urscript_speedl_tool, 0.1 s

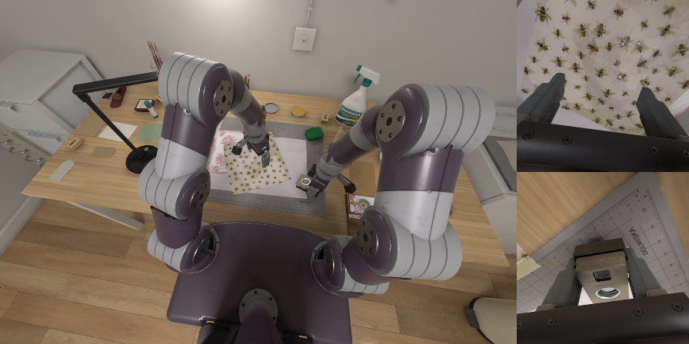R 210 641 301, -5 100 3, -54 0 -84, 56. L -1 611 428, 6 100 5, -57 -1 82, 94. Base. Camera 684, 0 87 50, 100 0 0

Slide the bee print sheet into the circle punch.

speedl(in_tool([0.000, 0.000, 0.000, 0.00, 0.00, 0.00]), a=5) # right
rq_move(130) # right
speedl(in_tool([-0.043, -0.079, 0.027, 0.09, 0.12, 1.17]), a=5) # left
rq_move(0) # left
set_base([0.000, 0.000, 0.00])
